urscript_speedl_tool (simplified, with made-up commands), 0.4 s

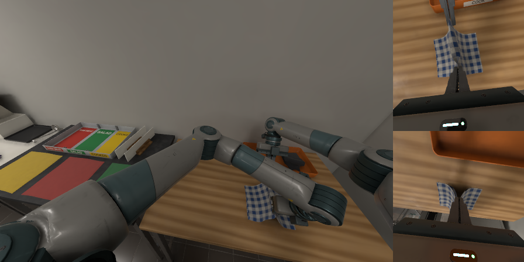R 348 565 389, -10 85 -51, 98 1 -19, 2. L 320 570 237, 6 94 33, 98 0 -19, 3. Base. Camera 1472, 0 59 81, 100 0 0

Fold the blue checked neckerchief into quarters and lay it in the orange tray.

right: speedl(in_tool([-0.014, 0.058, -0.129, 0.47, 0.09, 0.48]), a=5)
right: rq_move(255)
left: speedl(in_tool([0.121, -0.036, -0.083, -0.05, -0.03, 0.65]), a=5)
left: rq_move(254)
set_base([0.000, 0.000, 0.000])
